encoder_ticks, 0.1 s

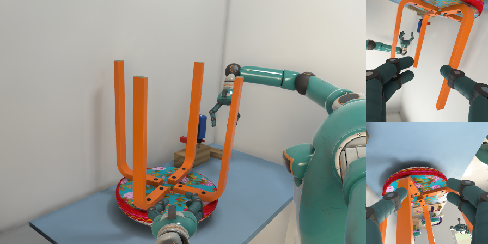R joints 76 81 -59 77 -53 87 25, 489 -339 250, -5 55 -83, -98 15 16, 56, tips 0 -37 145, 12 36 147, -12 37 147. L joints -8 84 0 105 -3 55 -6, 387 311 250, 38 -92 -8, 90 39 -18, 38, tips 0 28 145, 12 -27 147, -12 -27 147. Torso joints 475. Base. Camera 110 961 663, 37 -88 -30, -91 -41 7
2912,2971,1375,2929,1449,3041,2338,56,0,-37,145,12,36,147,-12,37,147,1956,3008,2045,3244,2009,2671,1976,38,0,28,145,12,-27,147,-12,-27,147,475,0,0,2048

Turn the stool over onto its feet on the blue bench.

2906,2966,1377,2922,1454,3037,2326,58,0,-38,145,12,37,147,-12,37,147,1958,3008,2045,3251,2006,2656,1975,39,0,30,145,12,-28,147,-12,-29,147,475,0,0,2048
